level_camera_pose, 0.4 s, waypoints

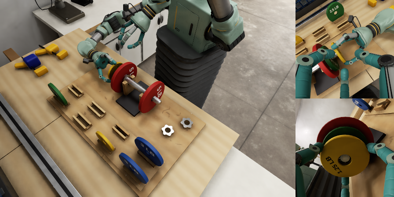R -150 634 627, 75 0 -67, 0 100 0, 93, tips 0 -54 147, 47 29 146, -46 29 146. L -99 515 694, -66 65 -37, -60 -16 79, 46, tips 0 31 146, 27 -16 146, -27 -16 146. Base. Camera 738, 1 81 59, 100 -1 0
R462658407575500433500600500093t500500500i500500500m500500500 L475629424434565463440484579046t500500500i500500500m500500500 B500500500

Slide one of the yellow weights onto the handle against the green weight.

R463658406574500433500600500078t500528495i462476489m539477489 L475629424434565463440484579047i501500500
